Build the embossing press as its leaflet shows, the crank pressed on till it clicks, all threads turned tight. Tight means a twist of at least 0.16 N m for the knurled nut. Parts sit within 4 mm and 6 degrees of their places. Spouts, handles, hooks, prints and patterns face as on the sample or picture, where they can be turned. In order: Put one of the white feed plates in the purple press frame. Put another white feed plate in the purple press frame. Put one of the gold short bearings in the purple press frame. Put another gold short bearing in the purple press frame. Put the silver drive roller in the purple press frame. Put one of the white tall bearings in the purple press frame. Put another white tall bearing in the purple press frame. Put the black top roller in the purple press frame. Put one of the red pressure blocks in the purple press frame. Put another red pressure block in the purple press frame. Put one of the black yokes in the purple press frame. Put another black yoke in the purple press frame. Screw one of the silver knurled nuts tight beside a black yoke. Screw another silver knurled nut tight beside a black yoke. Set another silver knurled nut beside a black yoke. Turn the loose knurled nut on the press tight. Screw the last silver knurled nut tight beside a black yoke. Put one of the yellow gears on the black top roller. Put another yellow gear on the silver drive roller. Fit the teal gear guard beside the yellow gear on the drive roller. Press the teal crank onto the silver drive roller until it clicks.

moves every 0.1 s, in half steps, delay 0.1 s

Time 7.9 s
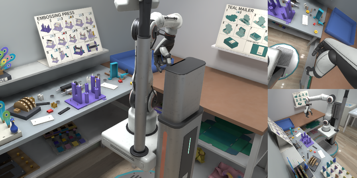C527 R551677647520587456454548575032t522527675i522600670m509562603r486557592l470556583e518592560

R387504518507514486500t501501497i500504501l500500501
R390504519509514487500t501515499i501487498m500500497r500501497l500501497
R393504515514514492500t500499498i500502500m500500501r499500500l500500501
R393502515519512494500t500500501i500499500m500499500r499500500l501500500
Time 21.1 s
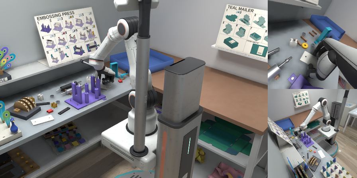C527 R453727685487599506543500590027t524533656i523600658m509562606r486557594l470556585e501597588

R502498499t499508500i501493497r500500496l501500496
Rt500506499i501494498m500500495r500500496
R502498499t500507497i501493496m500500495r500500496l501501496
Rt500508496i501492496r500500496
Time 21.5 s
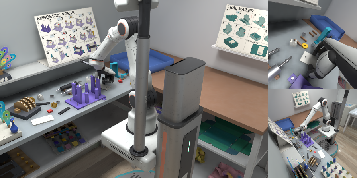C527 R453727685487599506543500590027t523532659i523600658m509562601r486557590l470556581e502597588

R500498500t500509496m500500496r500501496l501501497
Rt502512493i502490496m500500496r500501496l500501497
Rm500500496r500501496l500501497
Ri502489496m500500496r500501496l500501497
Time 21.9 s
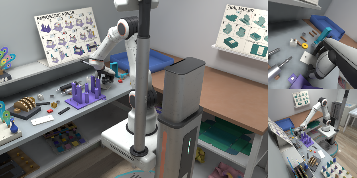C527 R453727685487599506543500590027t523532657i523600657m509562595r486557585l470557577e502597588

Rm500501496l500501497
R502496499t500512496r499502498
R502492499m500502498r499502498l500501498
R502486499502502499500
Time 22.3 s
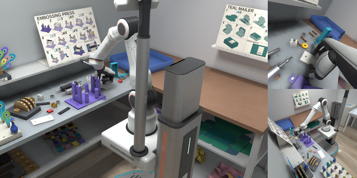C527 R453727685487599506543500590028t524532655i524600657m509563590r486559581l469559573e502597588

R502470499502510499500r500502499
R499454498500518500500
R499436498500532500500
R499424498500544500500
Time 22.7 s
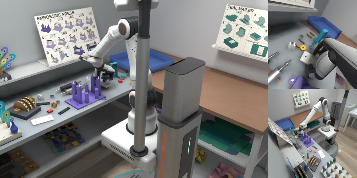C527 R453721685488599508550499587029t524532655i524600657m509564589r486561580l469559572e503596586

R498416496498550501500
R498416496498552501500
R498416496497552499500
R498416496497552499500
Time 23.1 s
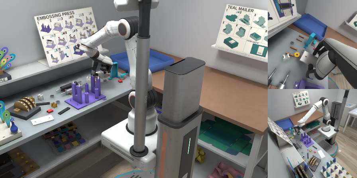C527 R453704685490599512577500564029t524532655i524600657m509564589r486561580l469559572e502596585

R498418496497554499500
R497422493497556499500
R494438476497554499500
R492458458498554501500
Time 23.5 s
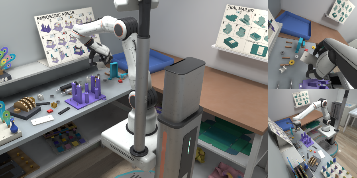C527 R453686684496599514596500529029t524532655i524600657m509564589r486561580l469559572e496599589

R489480437498554501500
R488494424497552499500
R487500418497552499500
R487502418497552499500
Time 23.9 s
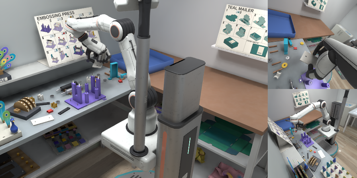C527 R451680672501599515599501490029t524532655i524600657m509564589r486561580l469559572e492601591

R486502416497554499500
R485500414497554499500
R487500414496550502500
R488502415496544502500
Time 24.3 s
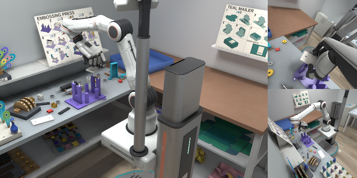C527 R448680655507599514588501452029t524532655i524600657m509564589r486561580l469559572e490602591

R490516419496532502500
R491536432496518500500
R495562456
R500580480498502501500
